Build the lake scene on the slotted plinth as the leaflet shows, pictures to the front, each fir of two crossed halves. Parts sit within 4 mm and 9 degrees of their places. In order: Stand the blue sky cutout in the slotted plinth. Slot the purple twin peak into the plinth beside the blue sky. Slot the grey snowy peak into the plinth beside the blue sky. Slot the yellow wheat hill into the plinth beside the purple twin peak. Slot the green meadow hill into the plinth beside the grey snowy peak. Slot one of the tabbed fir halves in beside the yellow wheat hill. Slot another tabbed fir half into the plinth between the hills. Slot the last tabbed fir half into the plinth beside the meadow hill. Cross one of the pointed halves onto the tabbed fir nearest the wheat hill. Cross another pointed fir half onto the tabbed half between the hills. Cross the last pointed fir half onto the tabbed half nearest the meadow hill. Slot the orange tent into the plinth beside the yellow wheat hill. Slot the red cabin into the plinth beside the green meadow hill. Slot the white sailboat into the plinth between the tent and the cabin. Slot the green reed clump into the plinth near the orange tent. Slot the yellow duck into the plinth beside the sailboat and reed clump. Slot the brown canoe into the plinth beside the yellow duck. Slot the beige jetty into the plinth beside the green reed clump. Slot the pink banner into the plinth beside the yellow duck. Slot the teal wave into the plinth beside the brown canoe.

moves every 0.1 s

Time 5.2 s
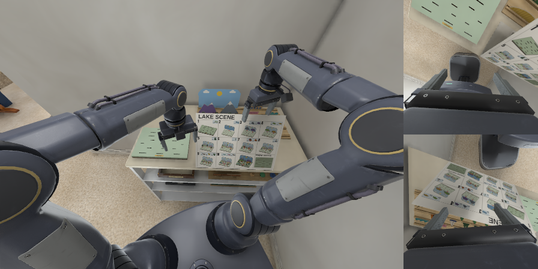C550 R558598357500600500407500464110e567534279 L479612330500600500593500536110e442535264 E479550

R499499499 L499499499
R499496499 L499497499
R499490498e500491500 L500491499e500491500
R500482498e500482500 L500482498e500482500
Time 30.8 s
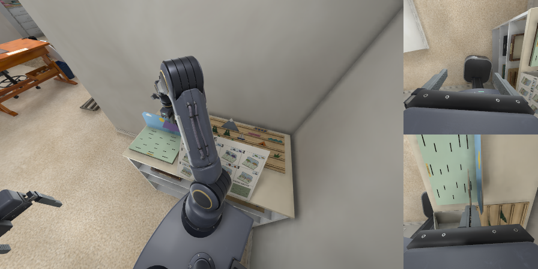C552 R458648388500600499534501594002e489544330 L386612259500600500553500585110e429533197 E442552

R497539502
R500530500
R501524499
R501516499
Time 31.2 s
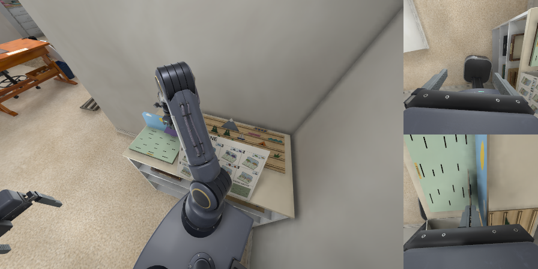C552 R457661389500600500534500594002e483550335 L386612259500600500553500585110e429533197 E442552

R500510499
R500504499
hold
R501499499
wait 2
R501500500
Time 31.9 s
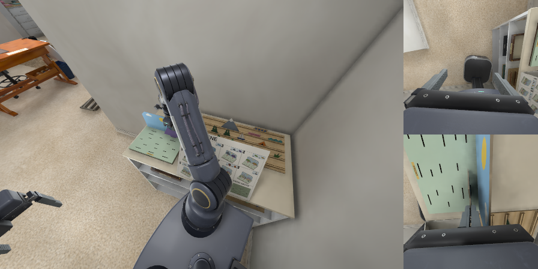C552 R457663389500600500534500594002e482551336 L386612259500600500553500585110e429533197 E442552

R501501500
R500501500
R500501500
R500503499
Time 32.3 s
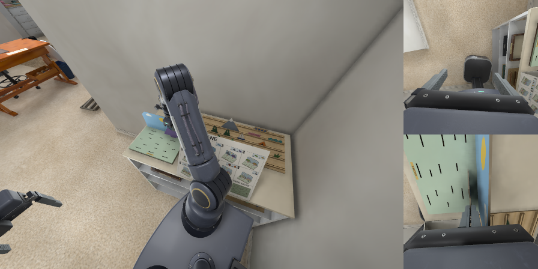C552 R457664389500600500534500594002e482552337 L386612259500600500553500585110e429533197 E442552

R501504499
R501503499
hold
hold
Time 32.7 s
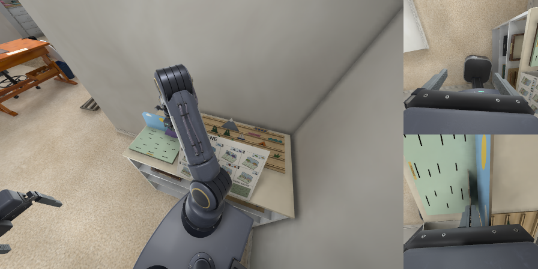C552 R457665389500600500534500594002e481553337 L386612259500600500553500585110e429533197 E442552

hold
R500502499
R500504499
R501503499
R501501499500500500511
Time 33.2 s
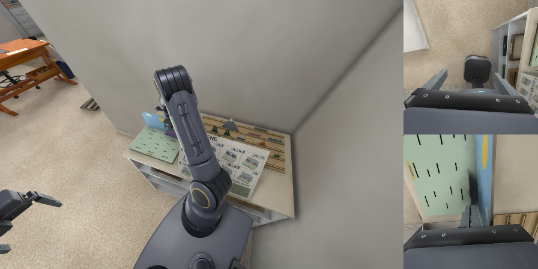C552 R457667389500600500534500594002e481553338 L386612259500600500553500585110e429533197 E442552

hold
R500499499
hold
hold
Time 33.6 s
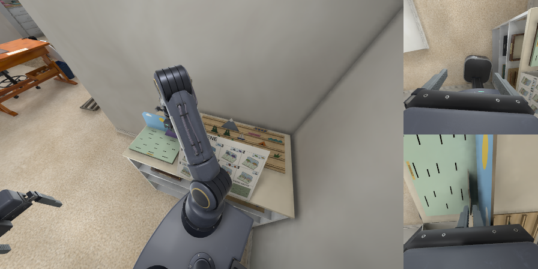C552 R457667389500600500534500594013e481553338 L386612259500600500553500585110e429533197 E442552

hold
R501498499
R501492499
R500485499
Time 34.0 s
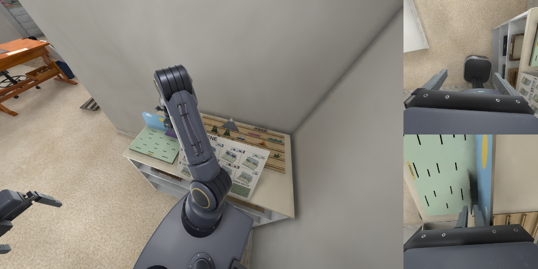C552 R457666389500600500534500594013e481553337 L386612259500600500553500585110e429533197 E442552

R500474499
R502464498e515485488
R507458496
R515458493
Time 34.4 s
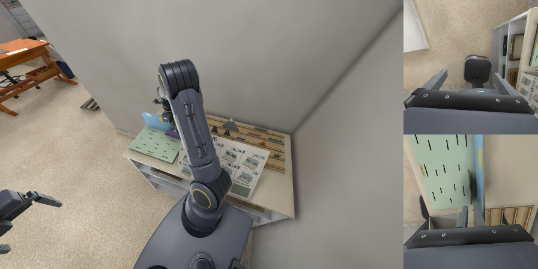C552 R458652389500600500534500594013e487546332 L386612259500600500553500585110e429533197 E442552

R526465492
R535474492
R544486496
R551493501
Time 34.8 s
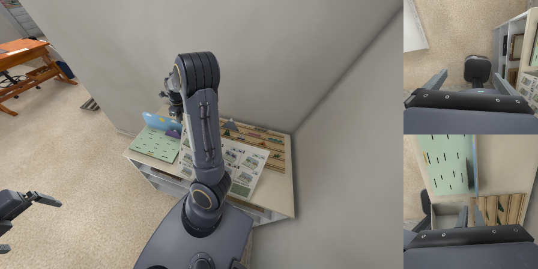C552 R472640386500600500534500594013e499539326 L386611259500600500553500585110e429533197 E442552

R552501505
R553504508
R552506509
R552508510501500500517
